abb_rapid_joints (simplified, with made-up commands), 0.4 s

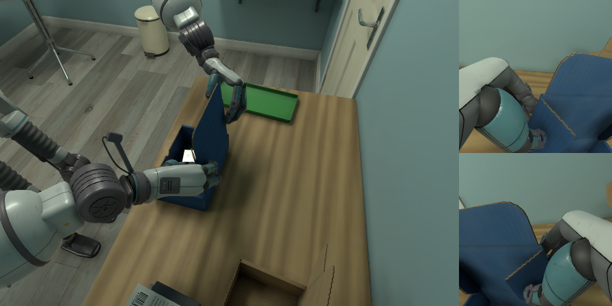R joints 68 52 -60 105 55 -30 68, 758 -91 965, 7 75 -66, 100 -2 9, 23, tips 20 33 153, 30 78 154, 5 75 155. L joints 93 54 -92 102 56 -16 79, 769 94 965, 4 -74 -67, -100 3 -8, 16, tips 20 -36 153, 30 -71 155, 6 -73 154. Torso joints 495. Base. Camera 915 -472 1529, -14 61 -78, 97 22 0
T_ROB_R: MoveAbsJ [67.7,51.5,-60.1,105.2,55.4,-29.6,67.7], v10, fine, tool0;
T_ROB_R: g_MoveTo 23.3;
T_ROB_R: Set_thumb [19.6,32.6,153.0];
T_ROB_R: Set_index [30.1,78.0,154.4];
T_ROB_R: Set_middle [5.4,74.6,154.5];
T_ROB_L: MoveAbsJ [92.9,54.3,-92.4,102.3,56.4,-15.6,79.3], v10, fine, tool0;
T_ROB_L: g_MoveTo 15.5;
T_ROB_L: Set_thumb [19.6,-36.1,153.1];
T_ROB_L: Set_index [30.0,-70.8,155.0];
T_ROB_L: Set_middle [5.6,-73.3,153.9];
Set_torso [495.3];
Set_base [0.0,0.0,0.0];

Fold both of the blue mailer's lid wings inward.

T_ROB_R: MoveAbsJ [68.0,50.2,-59.9,104.5,54.5,-30.2,68.3], v30, fine, tool0;
T_ROB_R: g_MoveTo 22.9;
T_ROB_R: Set_thumb [21.4,30.5,153.1];
T_ROB_R: Set_index [30.1,71.6,154.4];
T_ROB_R: Set_middle [5.9,75.1,154.6];
T_ROB_L: MoveAbsJ [92.3,53.1,-91.4,101.6,55.3,-16.3,80.3], v30, fine, tool0;
T_ROB_L: g_MoveTo 13.2;
T_ROB_L: Set_thumb [21.8,-38.8,152.3];
T_ROB_L: Set_index [30.0,-69.7,153.6];
T_ROB_L: Set_middle [6.1,-71.4,153.9];
Set_base [0.1,0.0,0.0];
